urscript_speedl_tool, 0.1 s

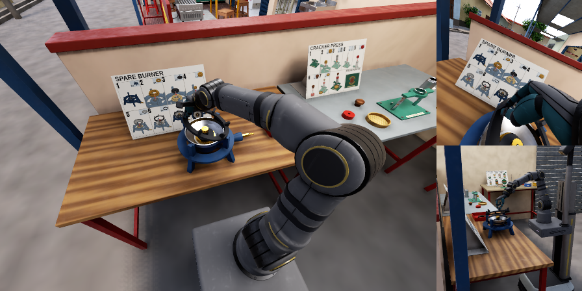R -119 410 486, -39 92 0, -21 -9 97, 0, tips 14 37 102, 13 52 104, 6 38 53. Base. Camera 1457, 0 77 64, 100 0 0

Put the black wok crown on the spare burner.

speedl(in_tool([0.014, -0.008, 0.089, 0.02, -0.50, -0.07]), a=5)
rq_move(255)
set_thumb([0.000, 0.000, 0.000])
set_index([0.000, 0.000, 0.000])
set_middle([0.000, 0.000, 0.000])
set_base([0.000, 0.000, 0.00])
